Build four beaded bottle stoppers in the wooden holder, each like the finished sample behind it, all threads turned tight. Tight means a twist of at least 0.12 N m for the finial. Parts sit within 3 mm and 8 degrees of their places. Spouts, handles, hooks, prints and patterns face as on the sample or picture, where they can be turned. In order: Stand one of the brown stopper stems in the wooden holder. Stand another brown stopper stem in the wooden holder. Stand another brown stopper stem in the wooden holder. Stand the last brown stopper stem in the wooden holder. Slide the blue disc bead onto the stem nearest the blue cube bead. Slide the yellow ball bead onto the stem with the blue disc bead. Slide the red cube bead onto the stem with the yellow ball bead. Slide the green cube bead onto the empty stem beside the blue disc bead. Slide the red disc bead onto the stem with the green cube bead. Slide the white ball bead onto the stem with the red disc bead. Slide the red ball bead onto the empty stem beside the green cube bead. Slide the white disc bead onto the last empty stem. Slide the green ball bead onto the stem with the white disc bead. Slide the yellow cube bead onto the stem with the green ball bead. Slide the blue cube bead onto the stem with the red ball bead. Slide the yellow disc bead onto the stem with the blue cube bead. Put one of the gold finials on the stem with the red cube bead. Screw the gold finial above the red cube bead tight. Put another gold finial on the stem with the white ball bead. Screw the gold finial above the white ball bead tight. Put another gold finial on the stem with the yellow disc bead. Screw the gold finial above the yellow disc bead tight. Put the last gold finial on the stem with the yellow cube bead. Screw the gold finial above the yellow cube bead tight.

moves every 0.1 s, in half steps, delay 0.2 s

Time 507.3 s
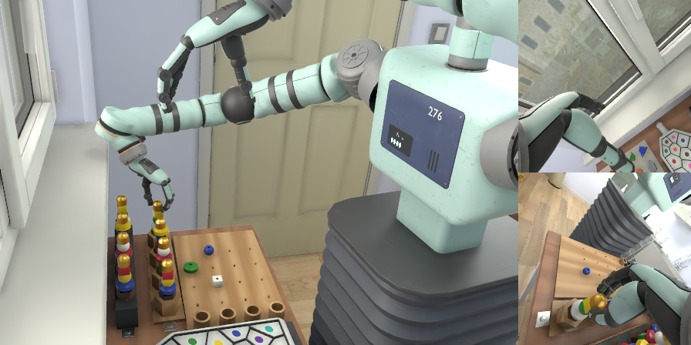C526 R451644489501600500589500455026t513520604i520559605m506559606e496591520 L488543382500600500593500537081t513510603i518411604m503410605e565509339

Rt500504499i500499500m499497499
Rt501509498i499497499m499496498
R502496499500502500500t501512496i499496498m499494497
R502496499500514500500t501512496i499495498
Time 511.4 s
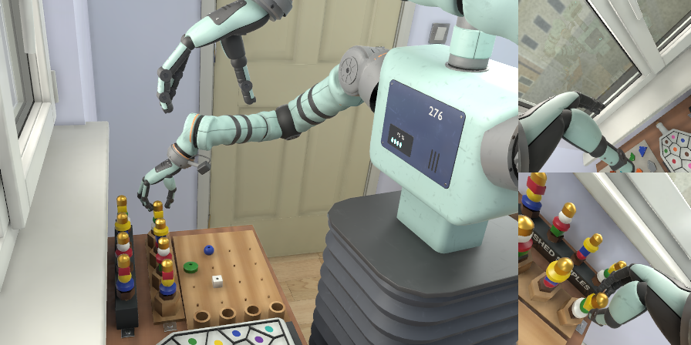C526 R452645489501600502410501457026t512520604i520558605m505559606e527603549 L488543382500600500593500537081t513510603i518411604m503410605e565509339

R500494500498392501500
R499494498498392501500e445492461
R499494498498392499500
R501494498498392499500
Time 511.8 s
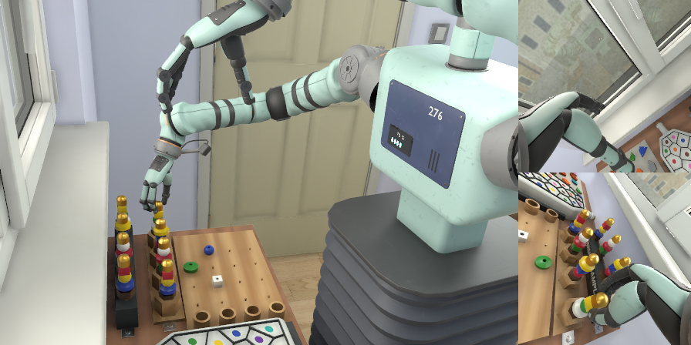C526 R452645490500600502470502405027t513520604i520559605m505559606e518597546 L488543382500600500593500537081t513510603i518411604m503410605e565509339

R501494498498392501500
R501494498500392500500
R503494497502396499500
R503494497502414499500
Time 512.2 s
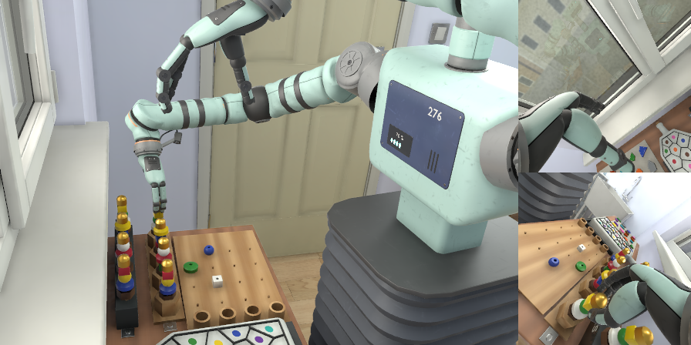C526 R452645489500600500540500408027t513520604i520559605m505559606e507595536 L488543382500600500593500537081t513510603i518411604m503410605e565509339

R501494498502438499500
R502496499502466501500
hold
hold
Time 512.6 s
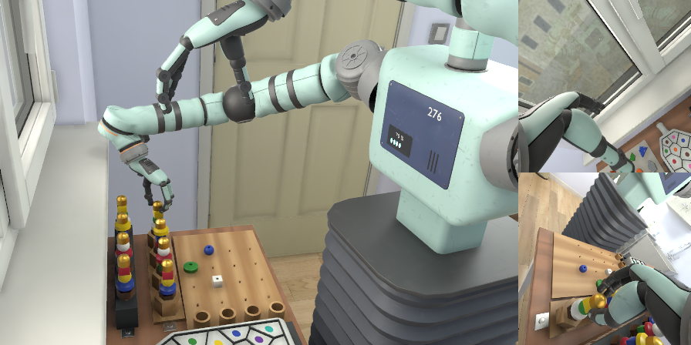C526 R451644489501600500587499451027t513520604i520559605m505559606e497590522 L488543382500600500593500537081t513510603i518411604m503410605e565509339

hold
Rt500503500i500497500m500497500
Rt500505500i500495500m500494500
Rt500505500
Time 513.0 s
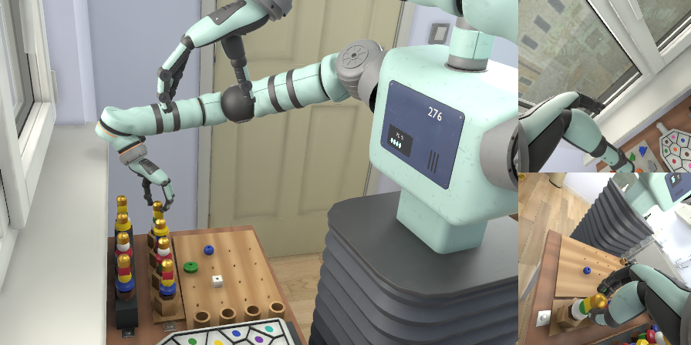C526 R451644489500600500589500455027t513520604i520559605m505559606e496590521 L488543382500600500593500537081t513510603i518411604m503410605e565509339

Rt500502500m500498500
Rt500505498i500498499m500497498
Rt501513496i499494498m500494497
Rt502520493i499491497m500491496
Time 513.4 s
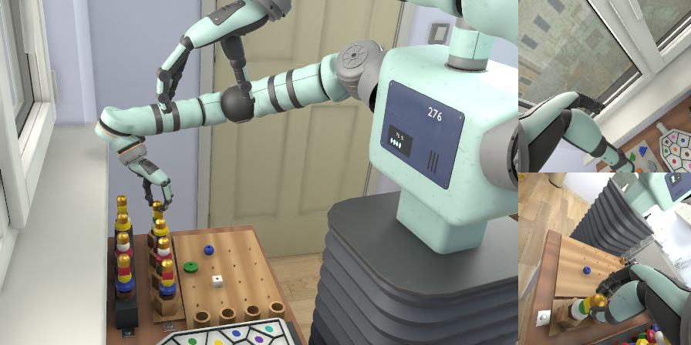C526 R451644489500600501589500455019t513524605i520555605m505555606e496590521 L488543382500600500593500537081t513510603i518411604m503410605e565509339

Rt501518494
R504494499500502500500m500491496
R504494499500514500500i498491497
R504496499500530500500
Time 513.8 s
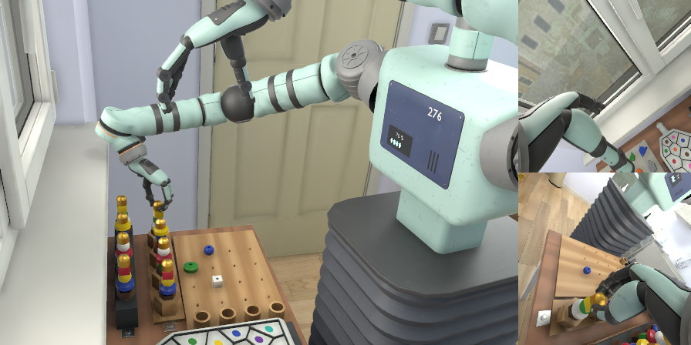C526 R451644489500600500589500455014t513527604i521554605m505554605e496590521 L488543382500600500593500537081t513510603i518411604m503410605e565509339

R504498499500548500500
R502496501500566500500
R502496501498584501500
R504496501499596502500
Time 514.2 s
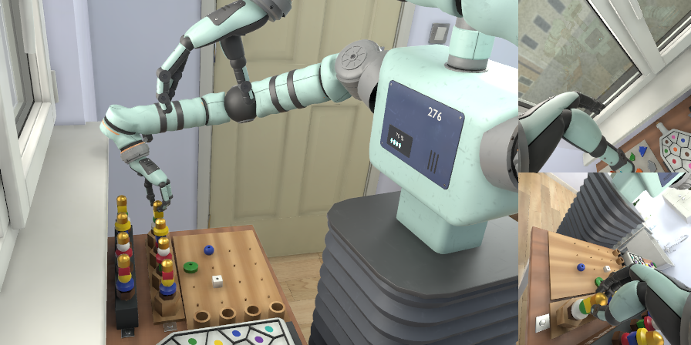C526 R451644489500600501577500436014t512527604i520553605m505554605e499591526 L488543382500600500593500537081t513510603i518411604m503410605e565509339

R504496501501602502500e567524566
R504496499500604500500
R504496499498602501500
R504496499499602502500
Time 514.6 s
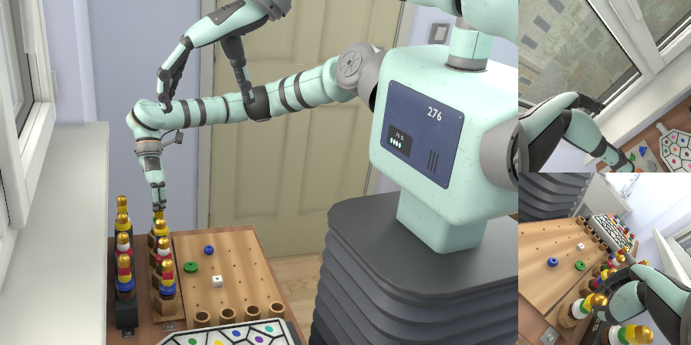C526 R452644489500600501517501402014t512527604i520553604m505554605e511596540 L488543382500600500593500537081t513510603i518411604m503410605e565509339

R504496499501604502500e545504535
R503498497500604500500t503517494
R503498497498602501500e527534494
R503496497501602502500
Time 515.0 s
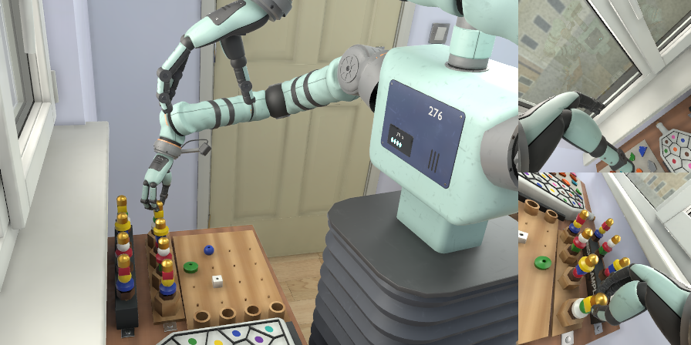C526 R452644489501600501442502418014t512527604i520553604m505554605e523597551 L488543382500600500593500537081t513510603i518411604m503410605e565509339

R501496498501604502500
R501496498501606502500
R502496499502604501500e492574407
R501496498504600501500
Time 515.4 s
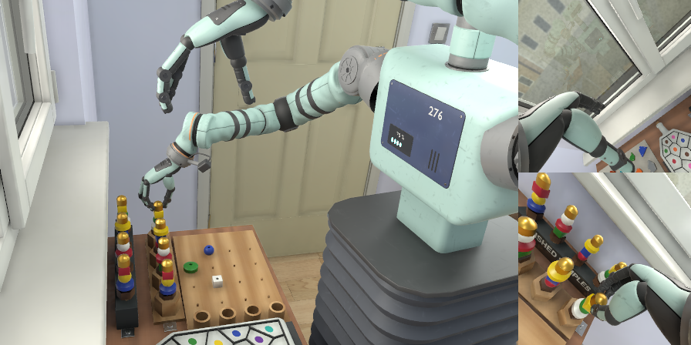C526 R452645489501600499402501483014t513527604i520553604m505554605e527606546 L488543382500600500593500537081t513510603i518411604m503410605e565509339

R503496497504582501500
R503496497504560501500
R503496497502532499500
R504496499502510499500
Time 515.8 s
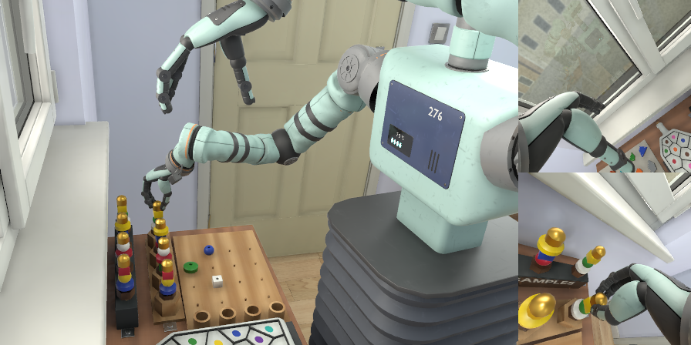C526 R452644489500600499415501552014t513527604i520553604m505554605e526620525 L488543382500600500593500537081t513510603i518411604m503410605e565509339

hold
hold
hold
Rt502513496i499494499m500493498
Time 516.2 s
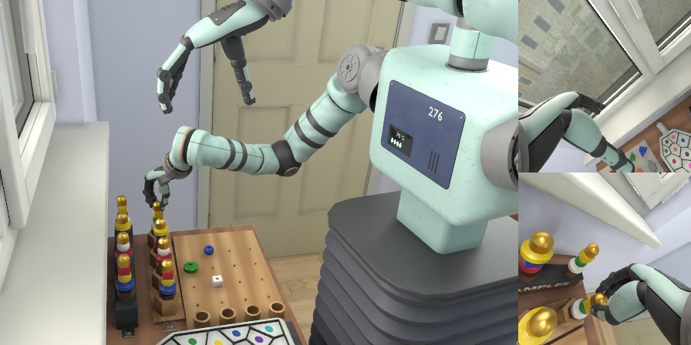C526 R452644489500600500423500564014t513527604i520553604m505554605e526623519 L488543382500600500593500537081t513510603i518411604m503410605e565509339

R502496499500498500500t501504499i500498500m500498500
R502496499500494500500t500499500i500501500m500501500
R502498499500486500500t500499500
R502498499500468500500t500498500i500502500m500502500e496474553
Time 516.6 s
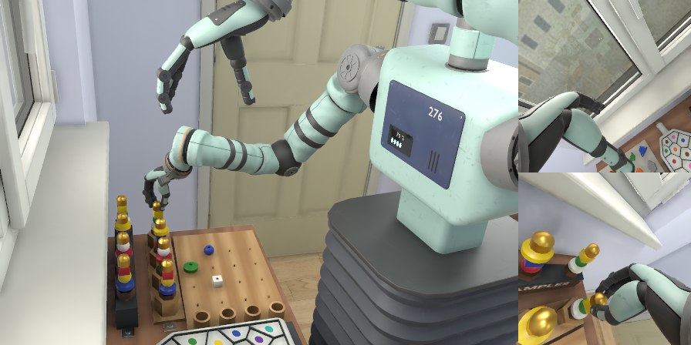C526 R452644489501600500422500563016t513526604i521554605m505554605e526623519 L488543382500600500593500537081t513510603i518411604m503410605e565509339

R502496501500446500500t500498500i500502500m500502500
R502496501498422501500t500497500i500503500m500503500
R502496501498402499500i500501500
R502496501498392499500t500497500i500501500
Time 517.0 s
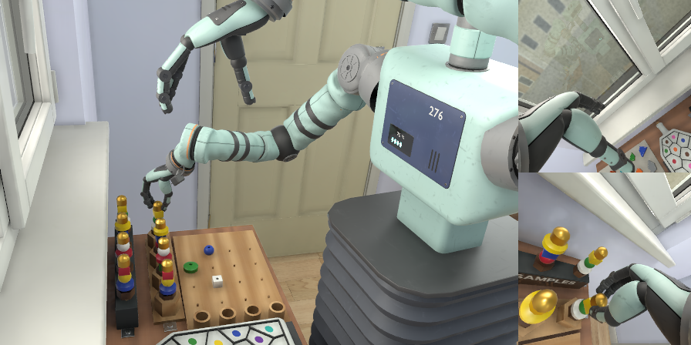C526 R452645489500600501404500527021t513523604i521557605m505557605e526614535 L488543382500600500593500537081t513510603i518411604m503410605e565509339

R502496501498392501500m500501500
R502494499498392501500i499501500
R502494499498392499500e478446525
R500494500498394499500i500501500
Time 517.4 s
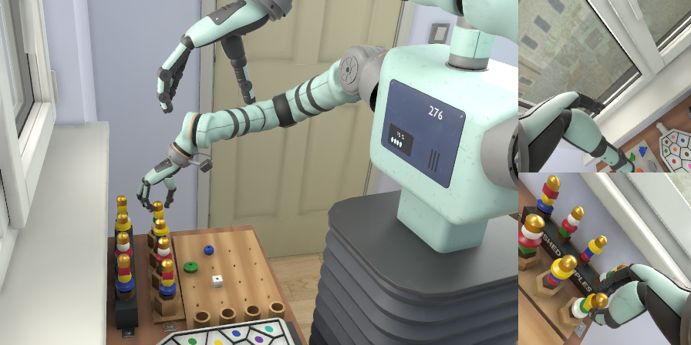C526 R452645489501600502410502457025t513521604i521558605m505558605e526602549 L488543382500600500593500537081t513510603i518411604m503410605e565509339

R498494501496394501500
R498492501496392501500
R501494498498392499500
R501494496499392498500
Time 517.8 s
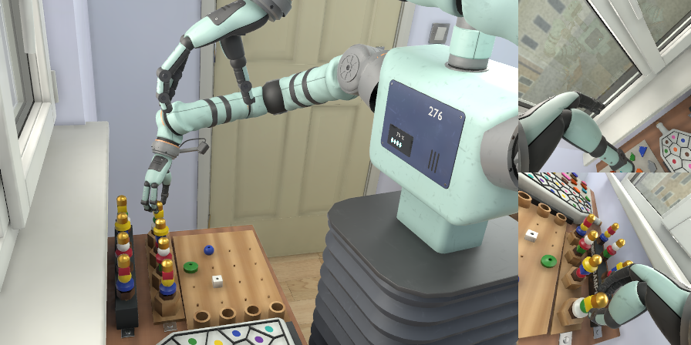C526 R452645490500600501479501402026t513520604i520559605m505559605e517594548 L488543382500600500593500537081t513510603i518411604m503410605e565509339

R501494496500392500500
R501494498500392500500
R501494498502396499500
R501494498502416499500
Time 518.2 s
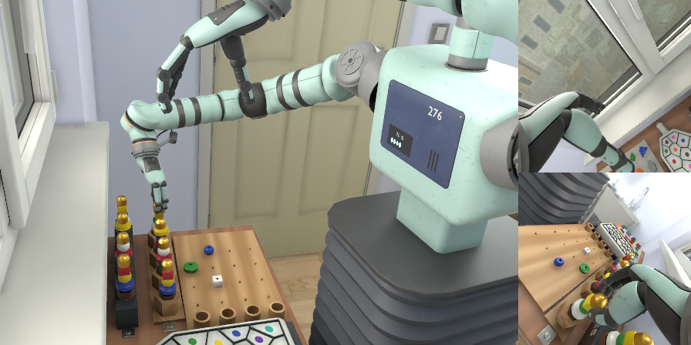C526 R452645489500600500549500413026t513520604i520559605m505559605e506592537 L488543382500600500593500537081t513510603i518411604m503410605e565509339

R502494499502438501500
R504496501502466501500
hold
R502496499
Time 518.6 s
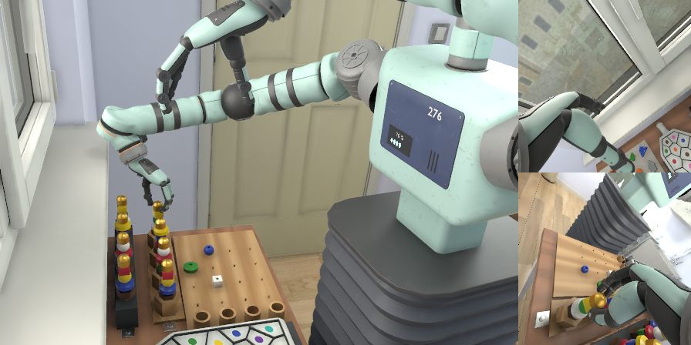C526 R451644489500600500588500453026t513520604i520559605m505559605e496589522 L488543382500600500593500537081t513510603i518411604m503410605e565509339

hold
hold
Rt500502500i500498500m500498500
R504496499t500504500i500496500m500495500
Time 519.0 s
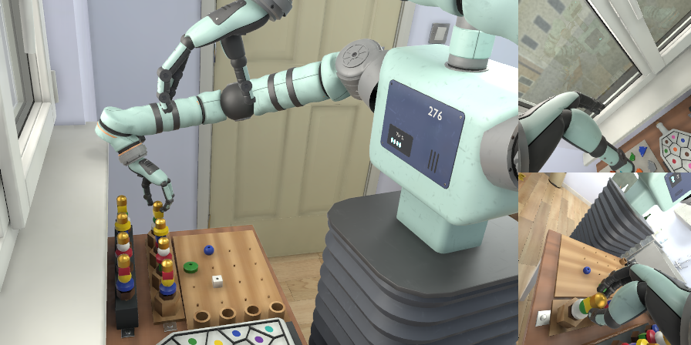C526 R451644489500600500589500455026t513520604i520559605m505559605e496589521 L488543382500600500593500537081t513510603i518411604m503410605e565509339

hold
Rt500503500i500496500m500496500
Rt500499500i500501500m500500499
Rt500506499i499498500m500497499
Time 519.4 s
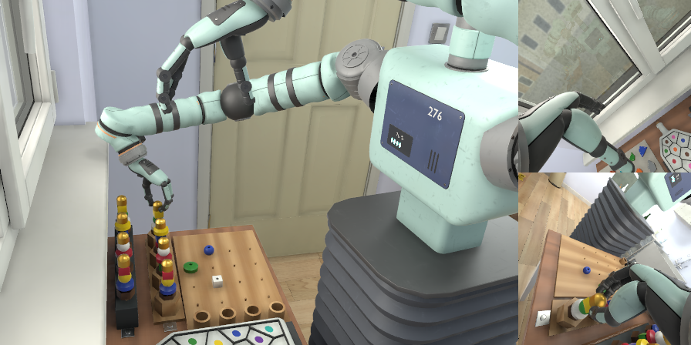C526 R451644489500600500589500455019t513523604i520555605m505555605e496589521 L488543382500600500593500537081t513510603i518411604m503410605e565509339

Rt501514496i499495498m500494497
Rt502519494i498491498m500491497
R504496499500502500500t501516494i499492497
R504496499500514500500t501517494i499491497m499490496
R502496499500530500500
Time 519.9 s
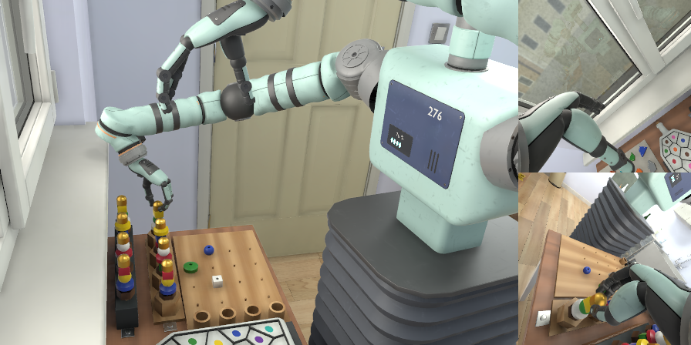C526 R451644489500600500589500454015t513526604i520554605m506554605e496589521 L488543382500600500593500537081t513510603i518411604m503410605e565509339

R502496501500548500500
R504496501500564500500
R504496501501584502500
R504496501501598502500
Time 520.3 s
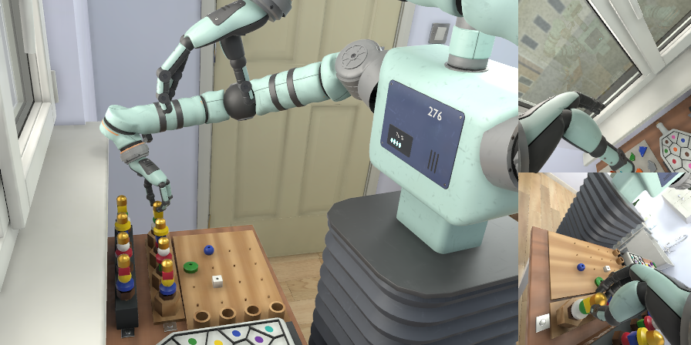C526 R451644489501600501577500436014t513526604i521553605m505553605e498590526 L488543382500600500593500537081t513510603i518411604m503410605e565509339

R504496501498602501500e565520569
R504496501498602501500
R502496499501604502500
R504498499501604502500
